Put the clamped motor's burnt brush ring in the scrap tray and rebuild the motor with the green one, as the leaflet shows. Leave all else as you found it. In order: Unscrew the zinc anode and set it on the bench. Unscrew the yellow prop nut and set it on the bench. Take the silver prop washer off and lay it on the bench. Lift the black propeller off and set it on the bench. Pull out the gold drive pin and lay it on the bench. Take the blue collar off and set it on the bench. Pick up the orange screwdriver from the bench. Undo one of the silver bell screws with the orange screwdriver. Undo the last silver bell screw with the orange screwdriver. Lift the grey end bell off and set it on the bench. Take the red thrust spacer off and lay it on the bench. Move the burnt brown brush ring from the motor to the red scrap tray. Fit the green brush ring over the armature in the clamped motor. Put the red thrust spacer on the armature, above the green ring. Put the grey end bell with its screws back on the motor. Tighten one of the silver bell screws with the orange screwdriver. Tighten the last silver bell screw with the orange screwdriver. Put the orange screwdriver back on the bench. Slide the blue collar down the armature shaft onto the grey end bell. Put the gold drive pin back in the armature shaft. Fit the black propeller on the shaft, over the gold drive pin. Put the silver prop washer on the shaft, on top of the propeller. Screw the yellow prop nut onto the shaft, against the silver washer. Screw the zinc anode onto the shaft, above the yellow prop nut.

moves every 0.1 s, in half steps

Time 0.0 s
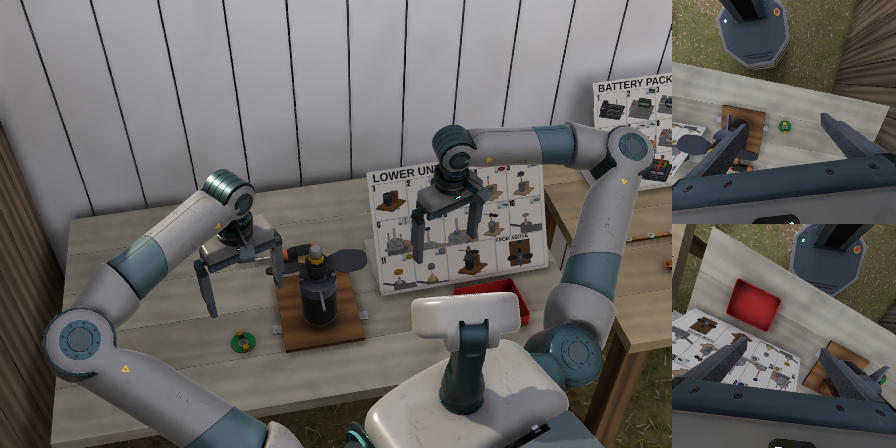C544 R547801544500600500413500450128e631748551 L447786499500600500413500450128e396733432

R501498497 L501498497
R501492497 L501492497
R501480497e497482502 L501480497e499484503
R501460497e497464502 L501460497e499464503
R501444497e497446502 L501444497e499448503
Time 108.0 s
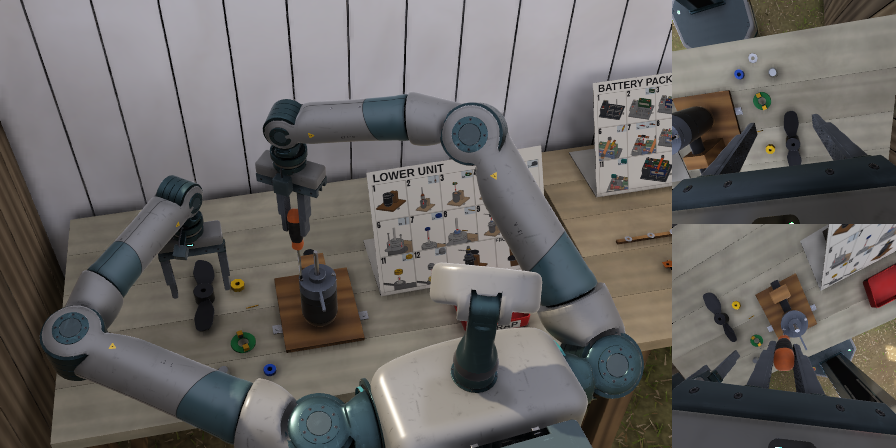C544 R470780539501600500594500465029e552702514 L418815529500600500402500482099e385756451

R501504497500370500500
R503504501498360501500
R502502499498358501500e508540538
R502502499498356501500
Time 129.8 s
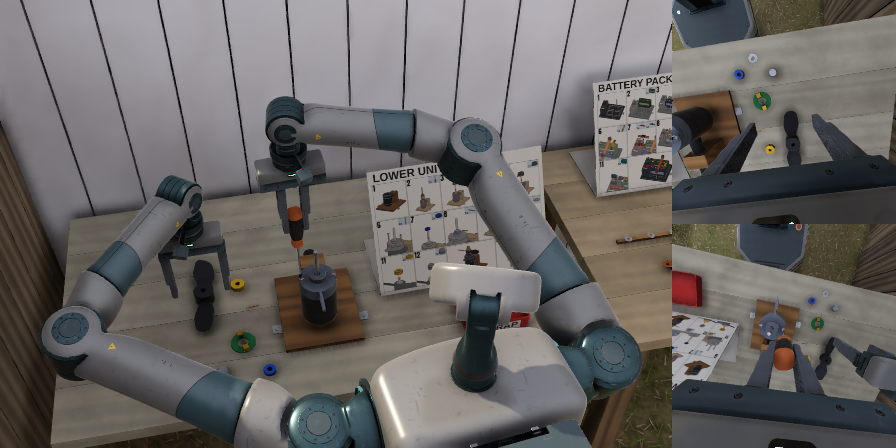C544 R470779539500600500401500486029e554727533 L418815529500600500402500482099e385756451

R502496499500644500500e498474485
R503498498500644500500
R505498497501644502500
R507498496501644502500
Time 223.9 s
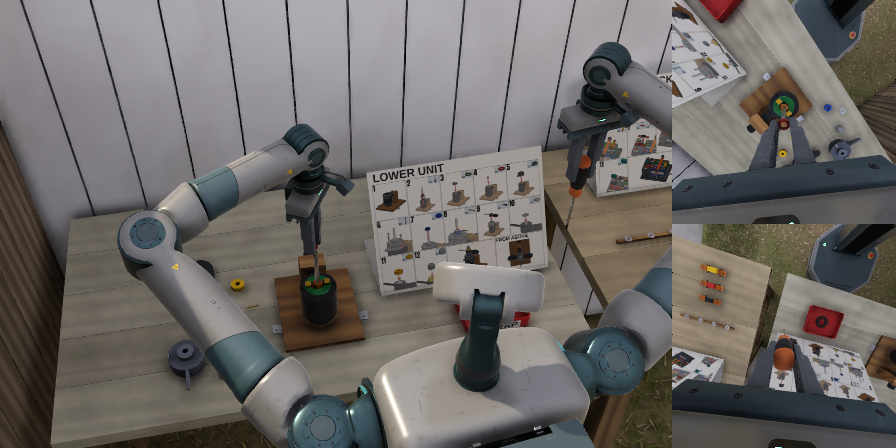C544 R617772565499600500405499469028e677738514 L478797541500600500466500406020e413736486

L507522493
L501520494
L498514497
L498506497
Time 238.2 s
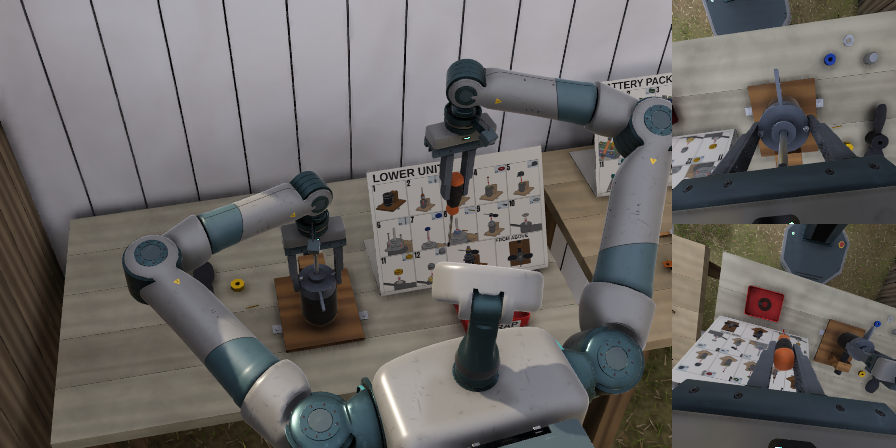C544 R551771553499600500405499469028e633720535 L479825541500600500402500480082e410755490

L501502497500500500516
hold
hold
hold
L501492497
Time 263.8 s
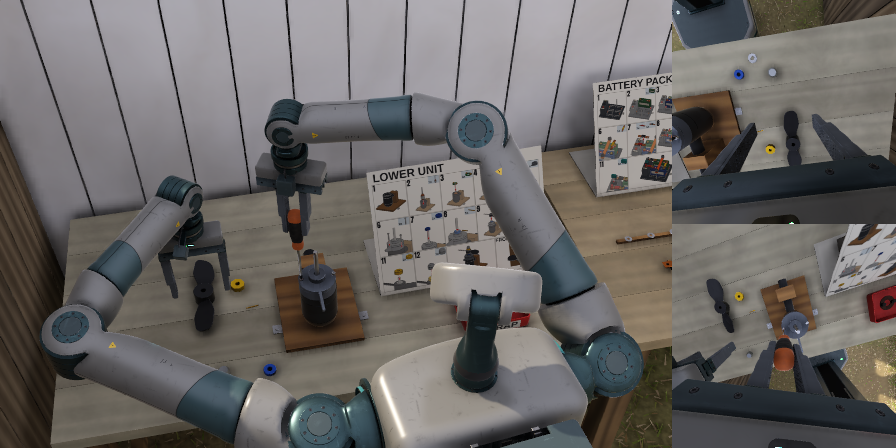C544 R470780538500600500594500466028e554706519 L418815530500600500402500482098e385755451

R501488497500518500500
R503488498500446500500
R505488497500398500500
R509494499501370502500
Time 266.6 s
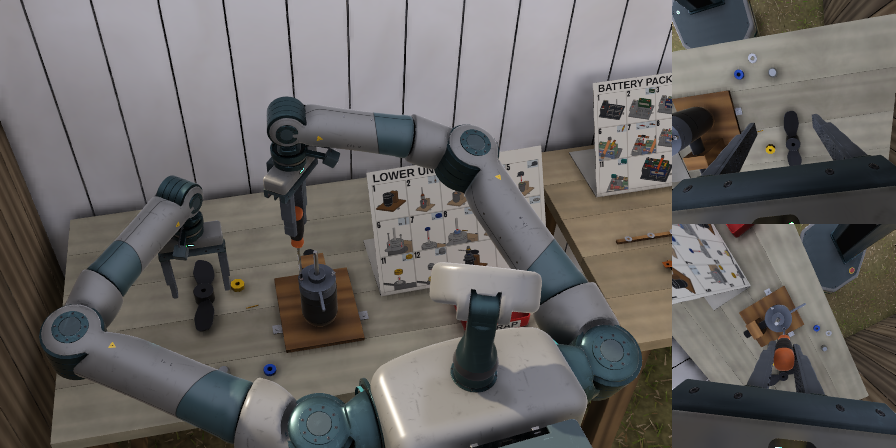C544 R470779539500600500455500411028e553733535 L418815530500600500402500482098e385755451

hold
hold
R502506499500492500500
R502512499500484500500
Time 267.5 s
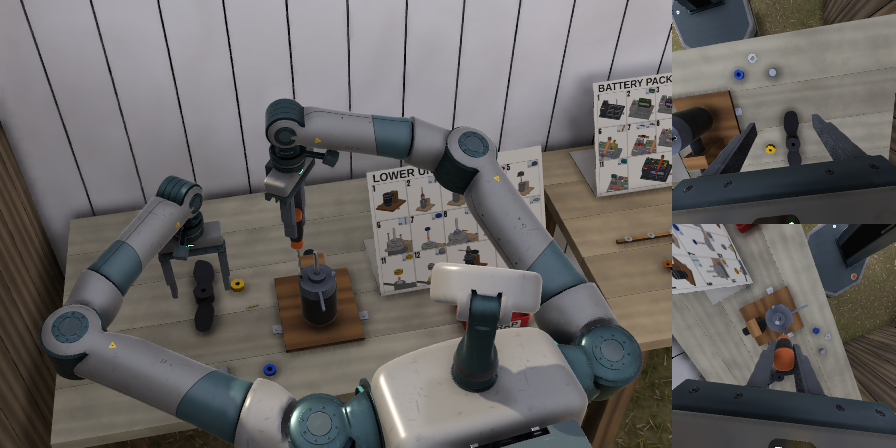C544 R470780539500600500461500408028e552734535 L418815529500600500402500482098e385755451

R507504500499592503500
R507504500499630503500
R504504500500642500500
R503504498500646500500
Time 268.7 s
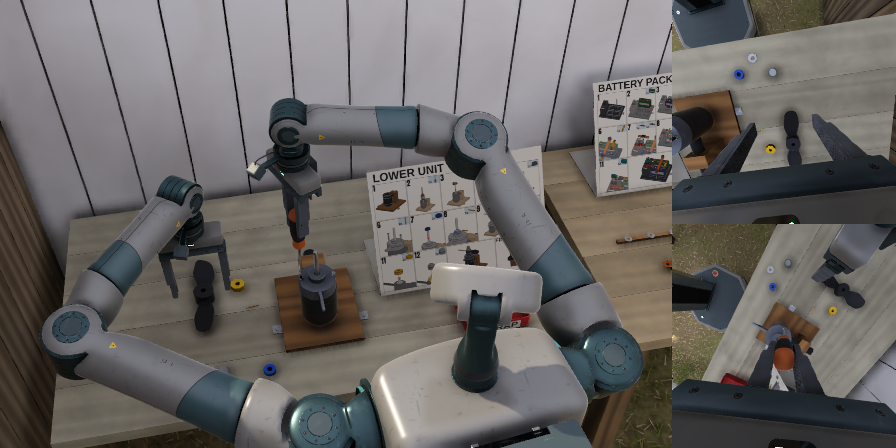C544 R471780539500600500454500589028e556723532 L418815530500600500402500482098e385755451

R503504493500646500500
R503504493500646500500
R500504493500646500500
R502504496498646501500e493470478
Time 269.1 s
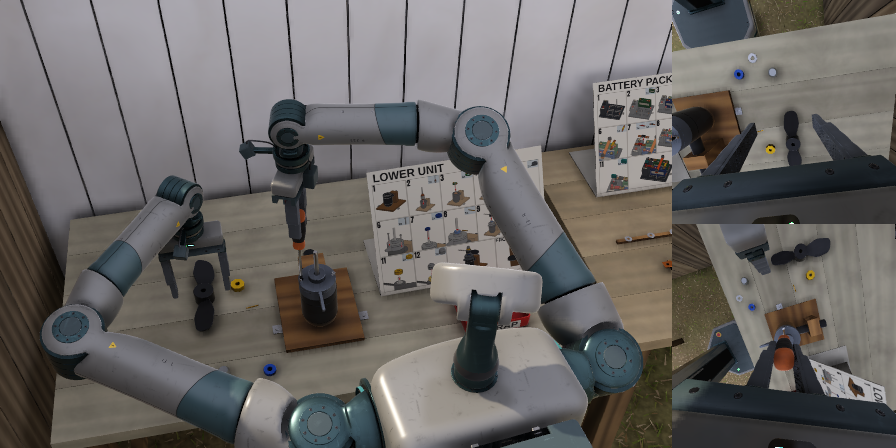C544 R471780539500600500535500594028e556717529 L418815530500600500402500482098e385755451

R501504497498648501500
R501504497498648501500
R498504494500646500500
R500504496500646500500
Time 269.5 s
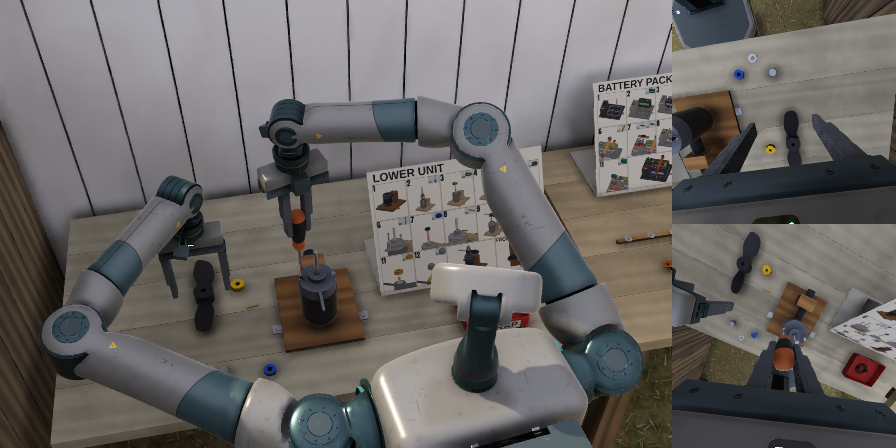C544 R471780538499600500589501545028e556712525 L418815530500600500402500482098e385755451

R498502497500636500500
R501496497500584500500
R502488499500518500500
R503488498500446500500e498510508
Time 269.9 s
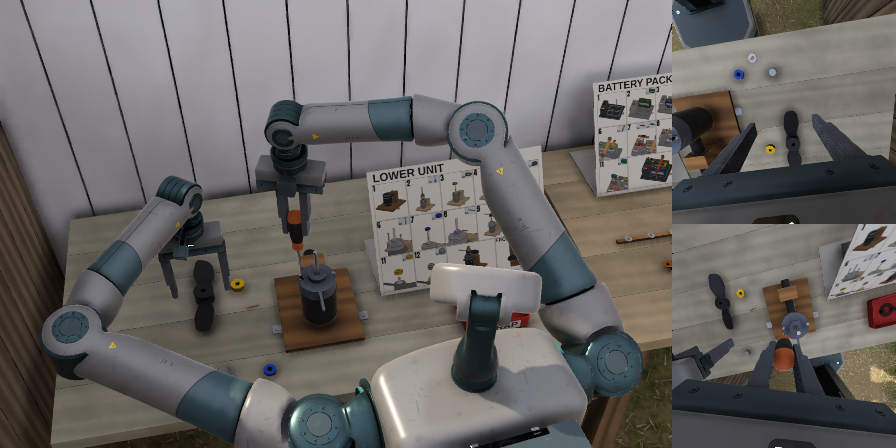C544 R470780538500600500598500482028e554708521 L417815530500600500402500482098e385755451

R505488497500396500500e505522518
R508494497500370500500e503532527
R507496500500360500500e502540529
R506498501500358500500
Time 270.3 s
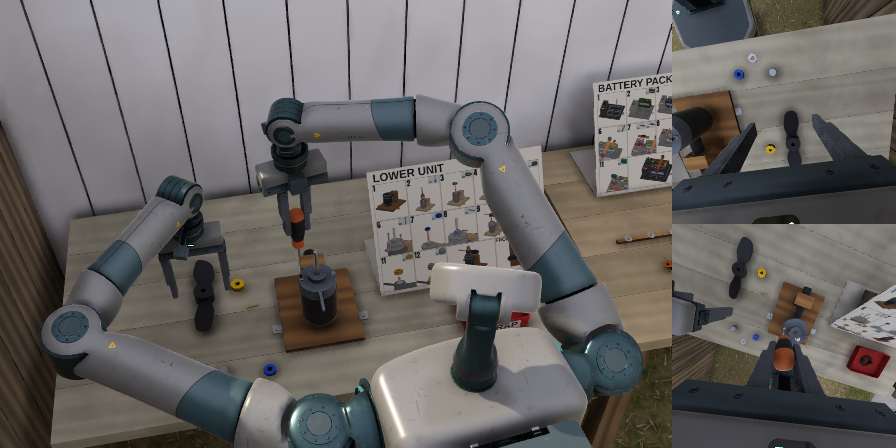C544 R471779538500600500589500546028e555711524 L418815530500600500402500482098e385755451

R506498501500356500500
R506498501500356500500
R504498502500356500500
R504498502500356500500
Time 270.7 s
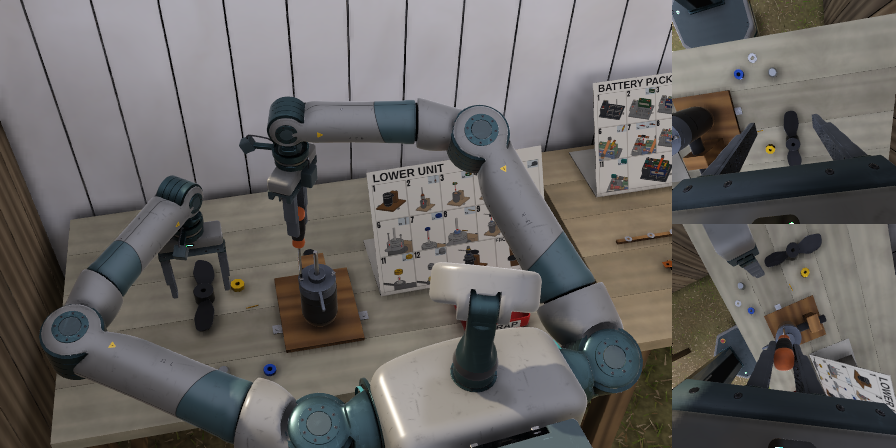C544 R471779539500600500526500597028e556718529 L418815530500600500402500482098e385755451

R504498502500356500500
R506500501501356502500e494532516
R506498501501356502500
R501498502500356500500
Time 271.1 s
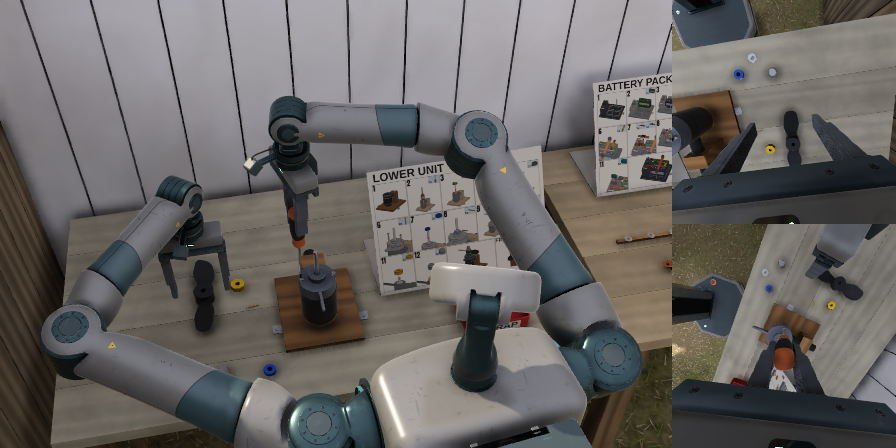C544 R471779539499600500446500584029e556723532 L417815530500600500402500482098e385755451

R500496500500354500500
R498500497502354499500
R498498497502356499500
R498498497502356499500
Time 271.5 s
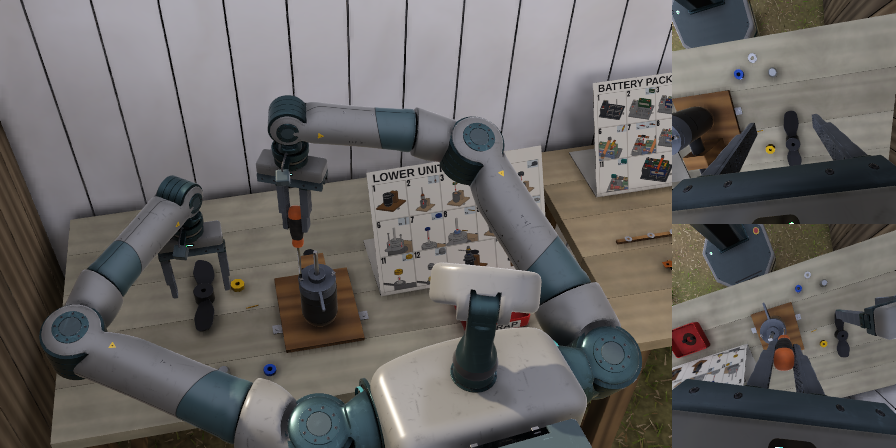C544 R470779539500600500401500516029e555728534 L417815530500600500402500482098e385755451

R500498500500356500500
R502498499500356500500e490520504
R501498497500356500500
R503498493503356501500
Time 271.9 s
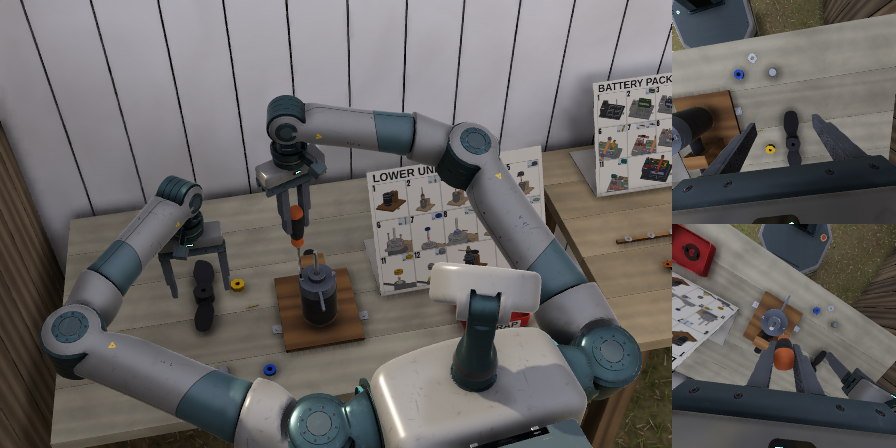C544 R470779540500600500422500438029e553731535 L418815530500600500402500482098e385755451

R502498492503362501500
R500498493502402499500
R502496499500446500500
hold
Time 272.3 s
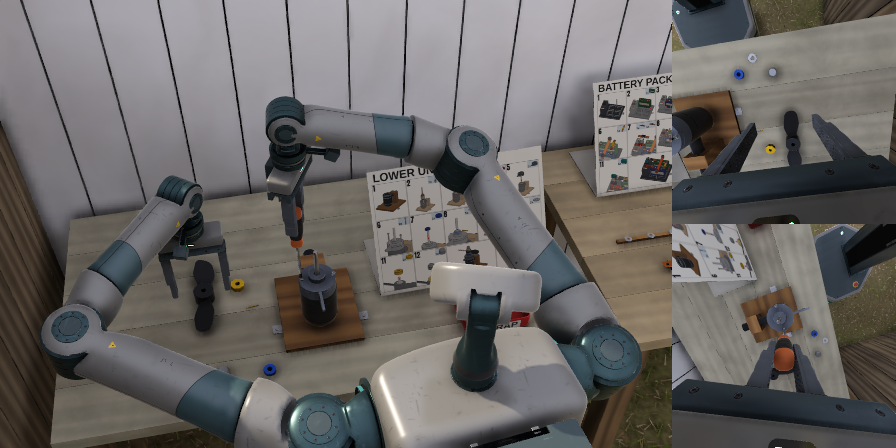C544 R469779539500600500473500404028e552734535 L418815530500600500402500482098e385755451

R504498500
hold
hold
R503506498500492500500
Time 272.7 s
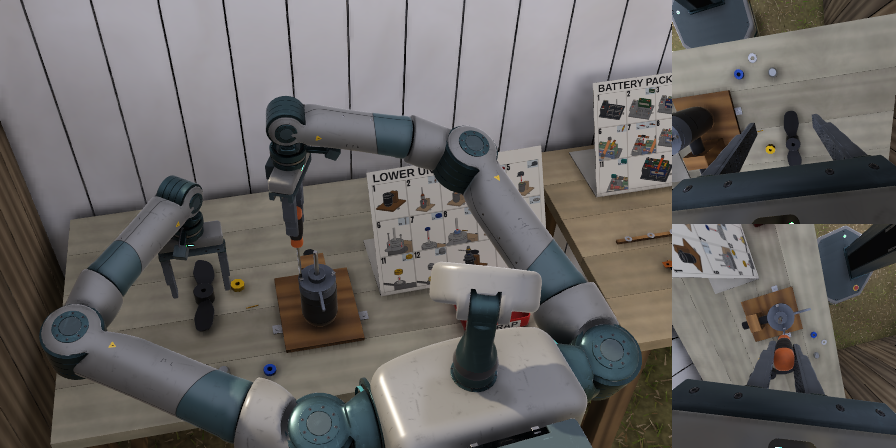C544 R470779539500600500475500403028e552734535 L418815530500600500402500482098e385755451

R503514498500486500500
R503514498500486500500
R503508498
hold
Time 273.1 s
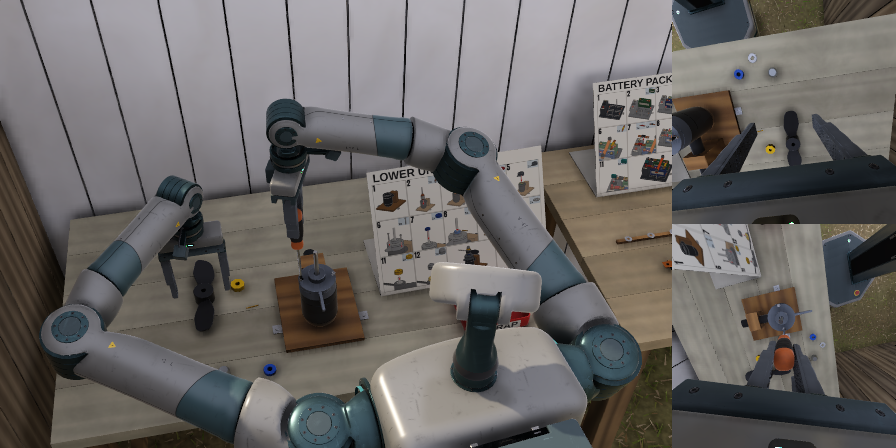C544 R470780539500600500482500402028e553735536 L418815530500600500402500482098e385755451

hold
hold
R503504498500544500500
R503504498500590500500
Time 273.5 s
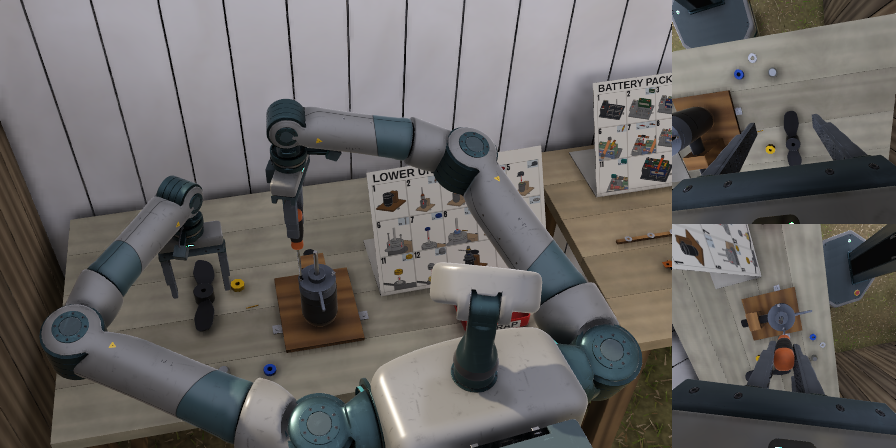C544 R470780539500600500478500402028e553735536 L418815530500600500402500482098e385755451

R506504501498628501500
R506504501498640501500
R507504500498642501500
R507504500498642501500e501480494
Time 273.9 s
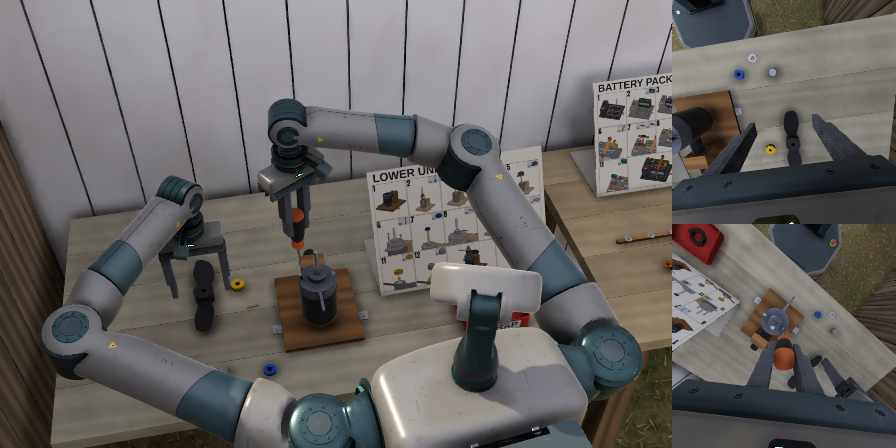C544 R470780539499600500417500444028e554732535 L418815530500600500402500482098e385755451

R506504501497642499500
R506504501497642499500
R503504498499642498500
R507504496500642500500
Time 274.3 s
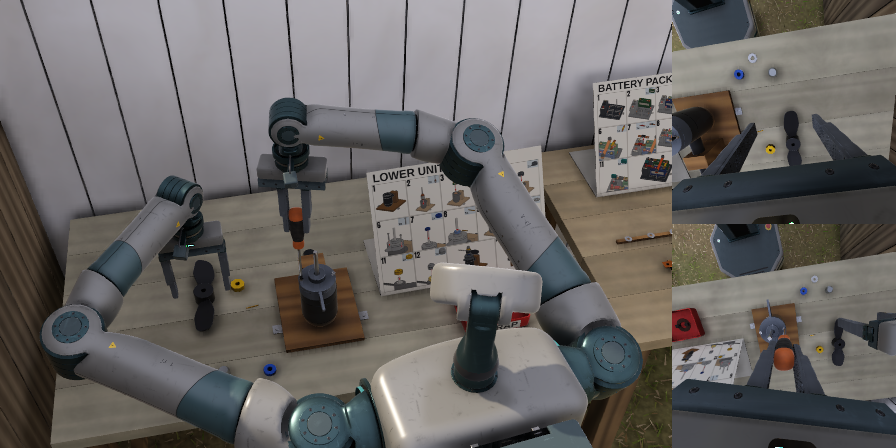C544 R471780540499600500402500521028e555728534 L418815530500600500402500482098e385755451

R506504494500642500500
R508504497498644501500
R507504496498644501500e500474488
R506504494498642501500e499472487
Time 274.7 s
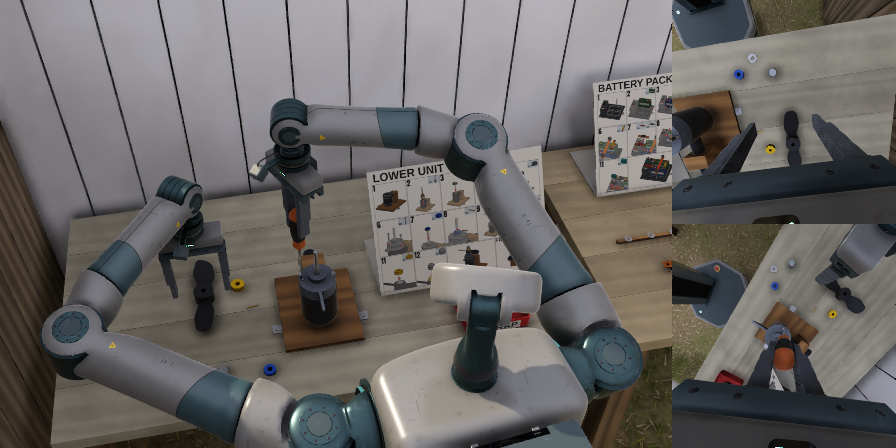C544 R471780539499600500449500586028e556724533 L418815530500600500402500482098e385755451

R501504494499642498500e494470480
R501504494499642498500
R501504494499642498500
R502504492500642500500
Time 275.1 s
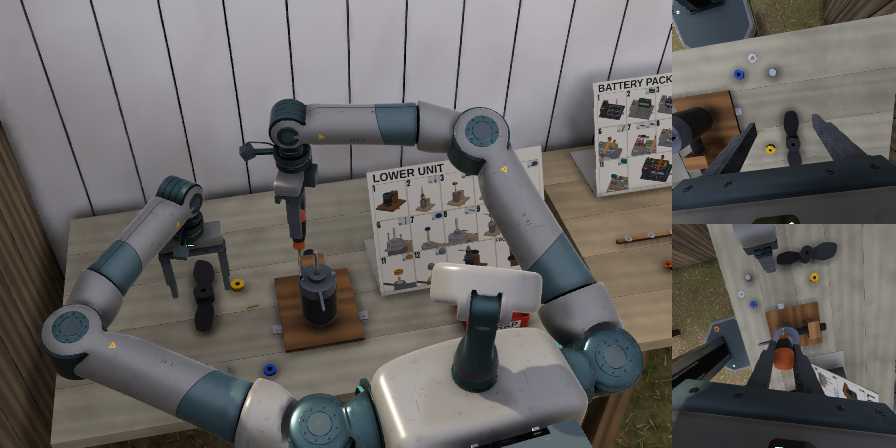C544 R471780539500600500517500599028e556718530 L418815530500600500402500482098e385755451

R501504494500642500500
R501504494500636500500
R502504496498598501500
R502504496500554500500
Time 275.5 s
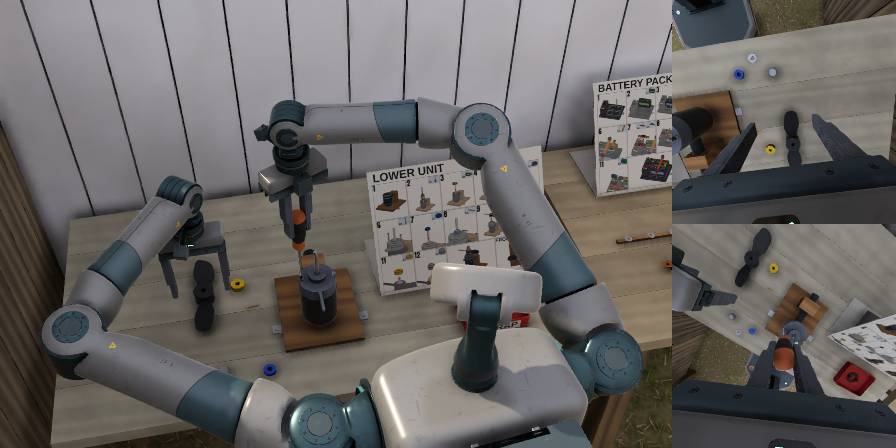C544 R471781538499600500582500557028e556714526 L418815530500600500402500482098e385755451

hold
hold
hold
hold
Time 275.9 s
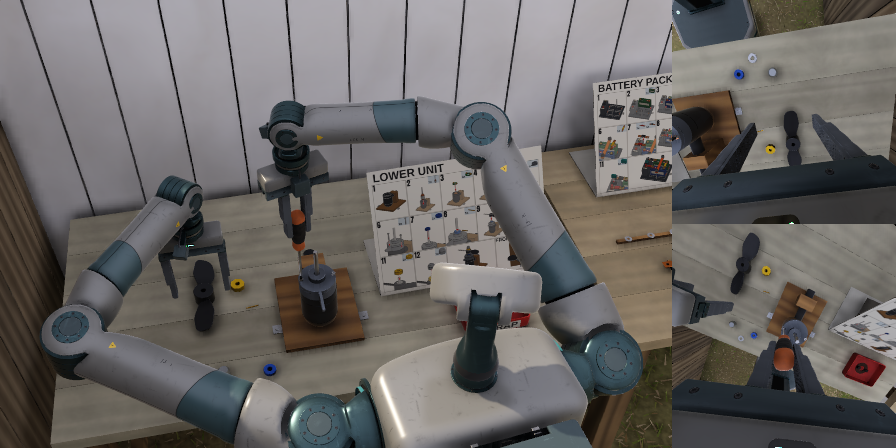C544 R471781538499600501589500545028e556713526 L418815530500600500402500482098e385755451

R503504498498540501500
R503504498498578501500
R500504500497610499500e484478475
R498504497499620498500
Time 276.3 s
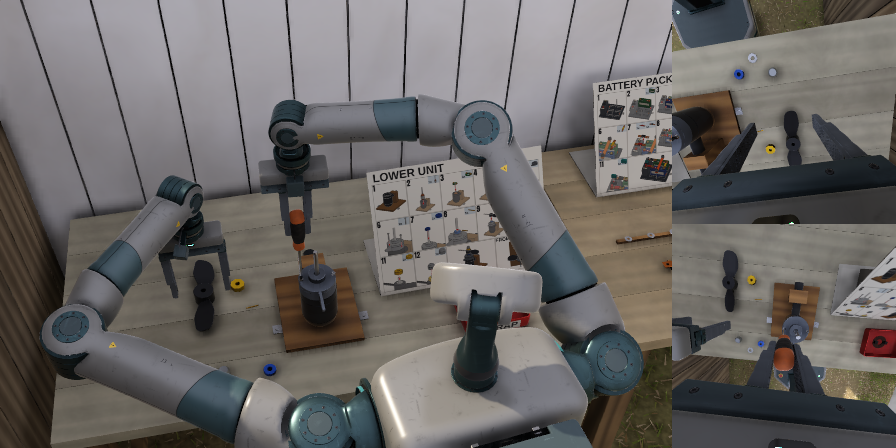C544 R471781538499600500600501505028e556711524 L418815530500600500402500482098e385755451

R498504497499622498500
R499504498499616498500
R501504497500586500500
hold
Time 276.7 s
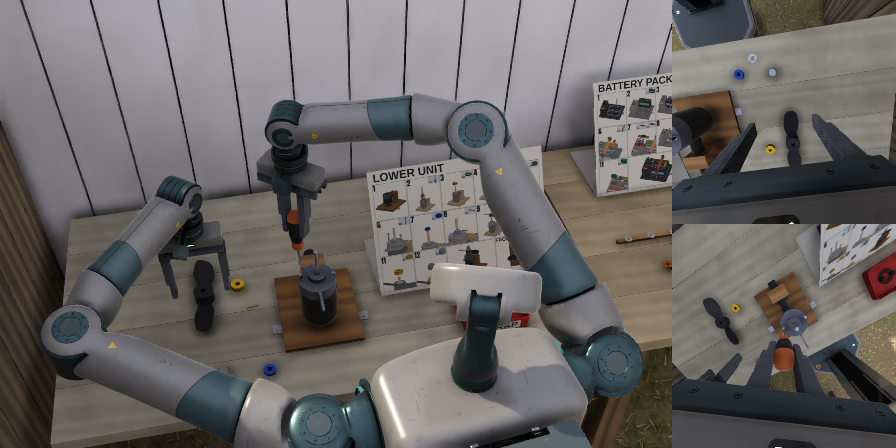C544 R470781538500600500586500449028e554706519 L418815529500600500402500482098e385755451

hold
hold
hold
R504504500498546501500
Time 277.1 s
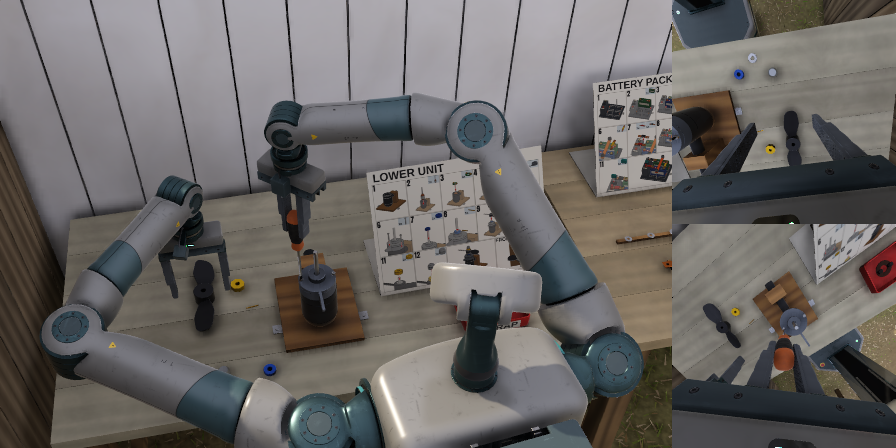C544 R470781538500600501584501446028e554705518 L418815530500600500402500482098e385755451

R503504501498582501500
R503504501498582501500
hold
hold
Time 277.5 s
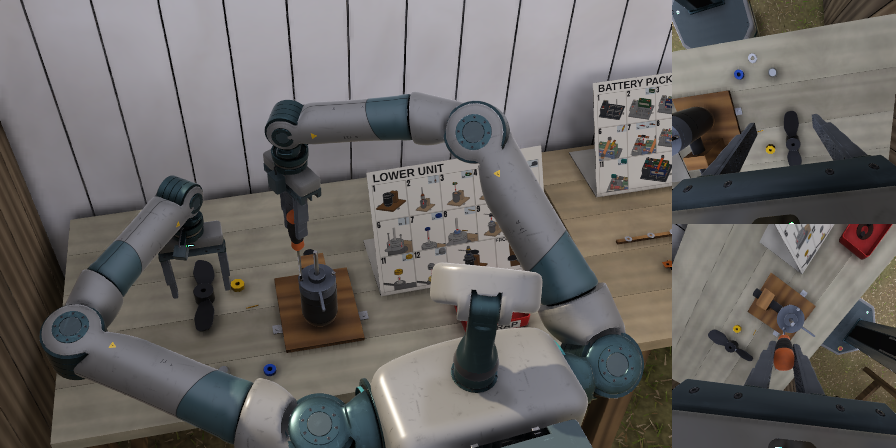C544 R470781538499600500559501419028e553703516 L418815529500600500402500482098e385755451

hold
hold
R503504498500498500500
R503500498500492500500
R505482497500490500500
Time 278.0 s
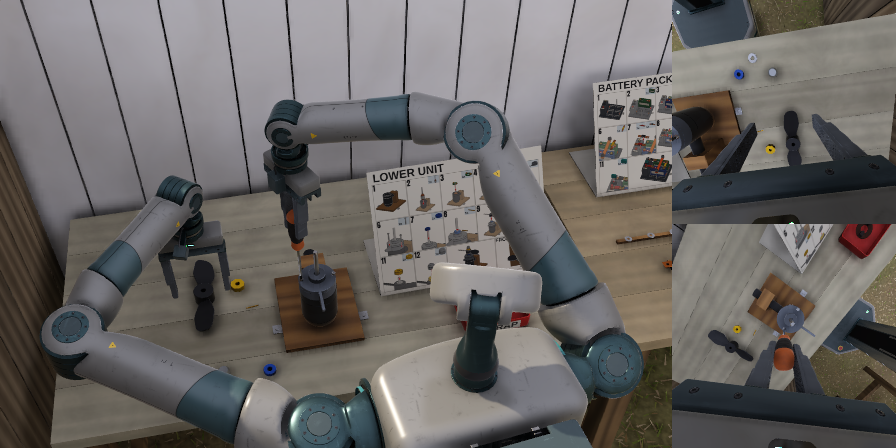C544 R470781538499600500560501420028e553703516 L418815530500600500402500482098e385755451

R503464493501490497500
R508460490502472499500
R509470487502446499500
R516486485500414500500
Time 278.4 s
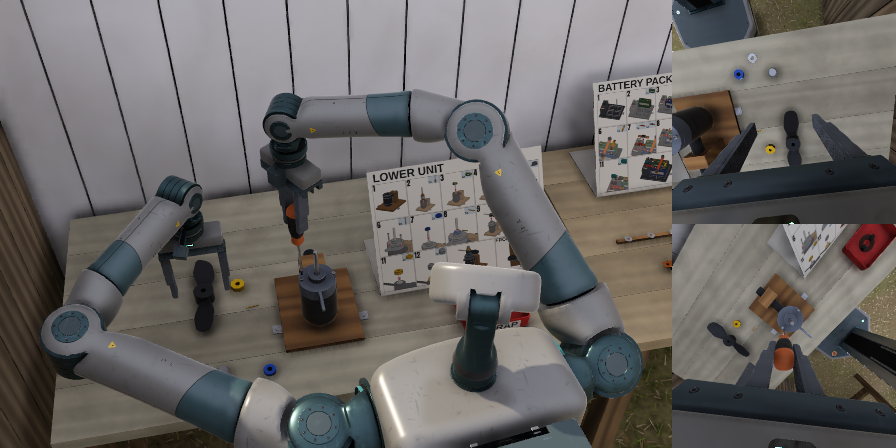C544 R470776537500600501571500430028e554702515 L417815530500600500402500482098e385755451

R520494483500392500500
R524498482498374501500
R523498476500364500500
R521498477499360498500
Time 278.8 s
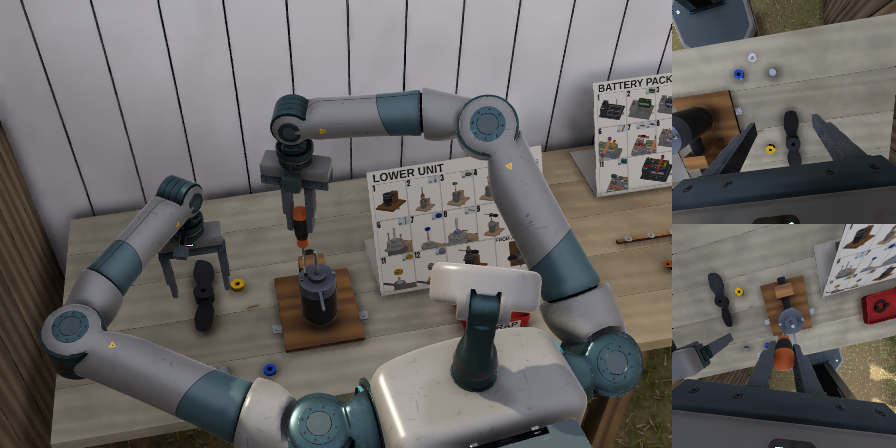C544 R473775535500600500599500490028e559705521 L418815530500600500402500482098e385755451

R525498477500358500500e519530533
R527498483500356500500e523532535
R530498488500356500500e524534537
R532498494500356500500e523540540
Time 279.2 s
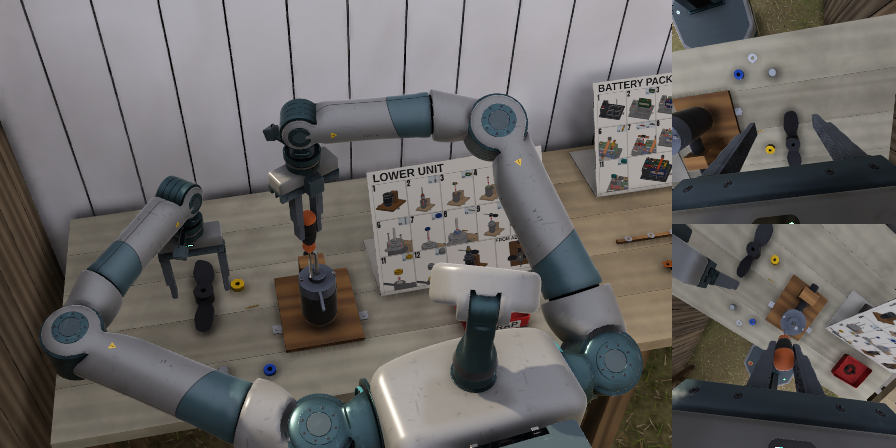C544 R477775532500600501575500567029e563709527 L417815530500600500402500482098e385755451

R532498498499356498500e520544539
R533498503499356498500e521544536
R530498507499356498500e520546535
R531498511500356500500e516546532
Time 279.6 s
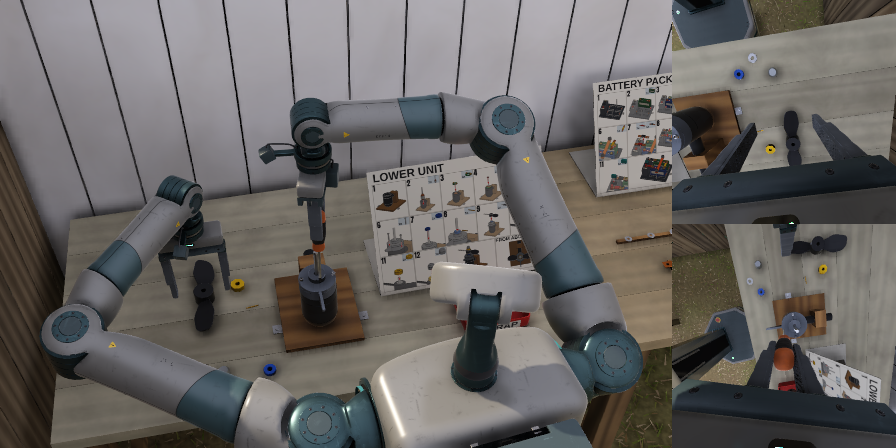C544 R482775532500600500501500600029e567716533 L418815530500600500402500482098e385755451

R527498513500356500500e512546530
R523498521500354500500e506546527
R519498526500354500500e501544523
R514498529500356500500
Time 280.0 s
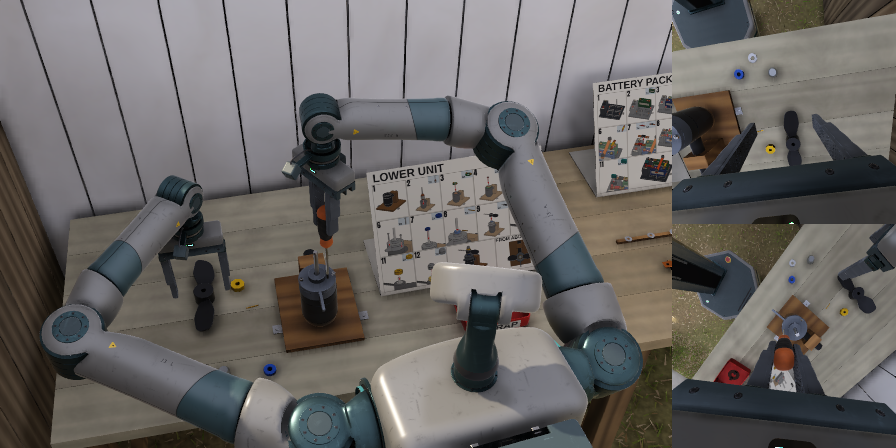C544 R486775536500600500426500567029e570723538 L418815530500600500402500482098e385755451

R512498530500360500500
R509498525502374499500e499512506
R510498522502388499500e498502501
R506496517502410499500
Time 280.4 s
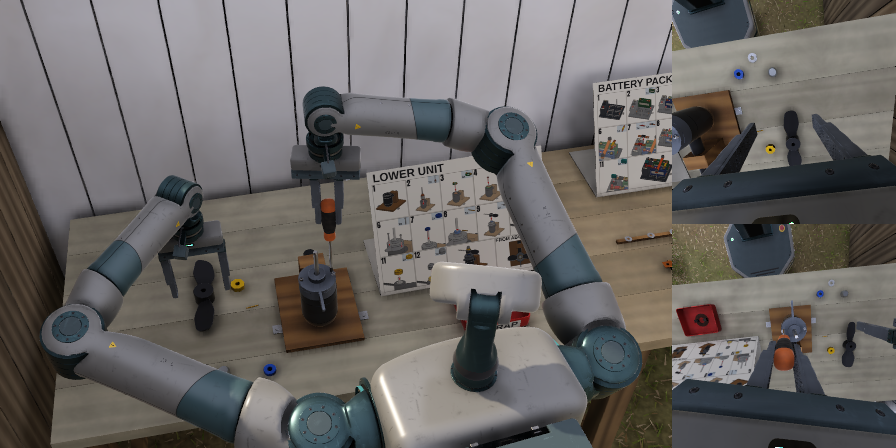C544 R487775541500600500400500498028e570726540 L418815530500600500402500482098e385755451

R507498515500432500500
R505498508500458500500
hold
R504498500
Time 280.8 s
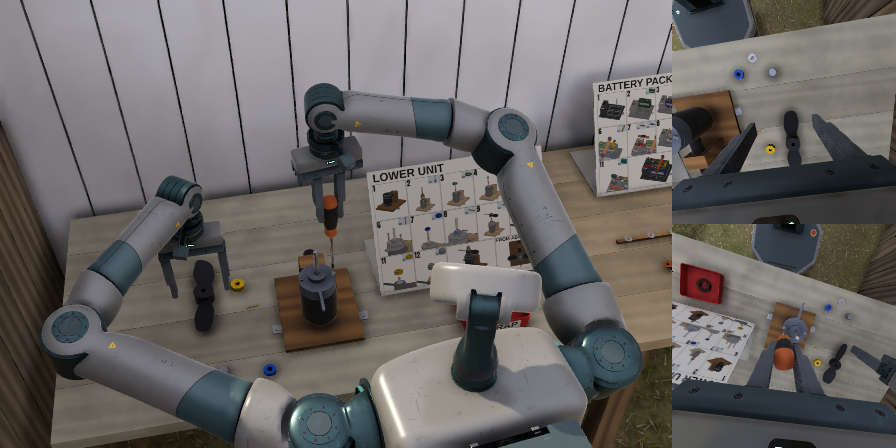C544 R487775543500600500405500468028e570728540 L417815530500600500402500482098e385755451

hold
hold
hold
R503510498
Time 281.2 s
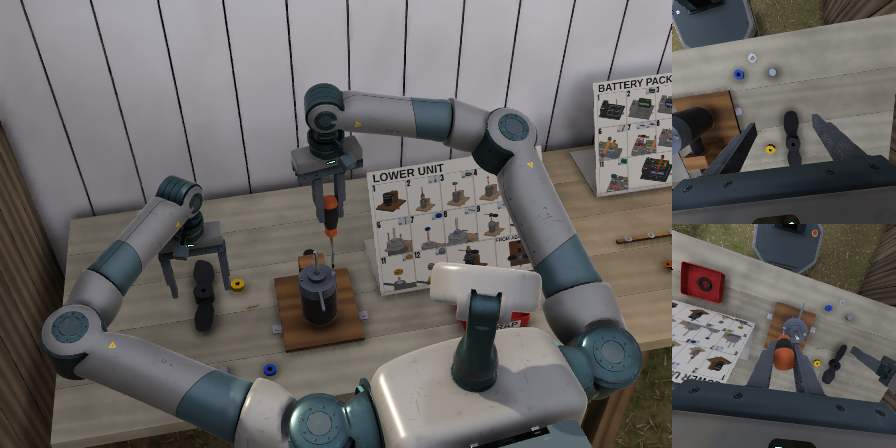C544 R487775543500600500406500467028e570728540 L418815530500600500402500482098e385755451

R503520498
R503528498
R502526499
R502516499
